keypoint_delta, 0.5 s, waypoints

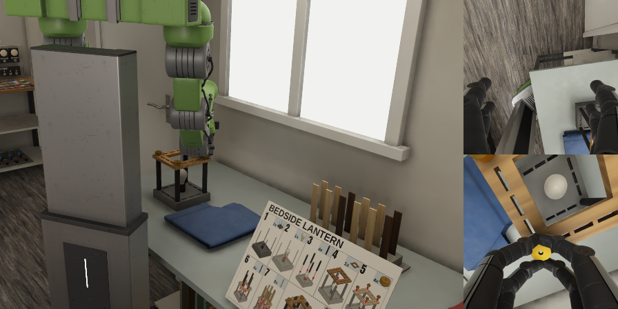R -83 622 1709, 0 100 0, -26 0 96, 0, tips 19 -6 146, 18 3 145, -18 6 146, -18 -2 144. L -591 486 1822, 1 100 0, 85 0 52, 126, tips 18 74 147, 18 -74 147, -18 -74 147, -18 74 147. Base. Camera 826, 1 34 94, 100 -4 0

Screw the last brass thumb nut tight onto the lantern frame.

R500500500497500500501500501t500496499i500505499m500500498r500494500 L500500500499500500499500500 B500500500
